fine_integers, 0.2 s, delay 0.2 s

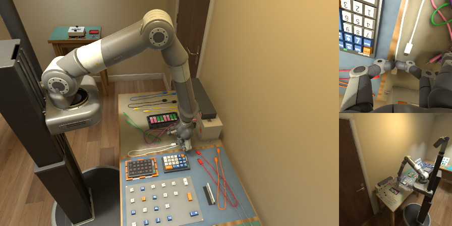R 540 -130 829, 0 0 -100, -3 100 0, 0, tips 0 -13 158, 30 119 162, 0 9 160, -30 121 160. Base. Camera 150 -727 1716, 33 66 -68, 92 -39 7
53960,-13013,82885,-467,31394,-43,0,0,-1256,15753,3034,11854,16182,0,892,15989,-3034,12087,16000,0,0,0

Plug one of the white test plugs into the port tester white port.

51710,-12648,91060,-53,31379,-46,0,0,-1015,15600,3034,11573,16437,0,397,15738,-3034,11603,16357,14,0,1
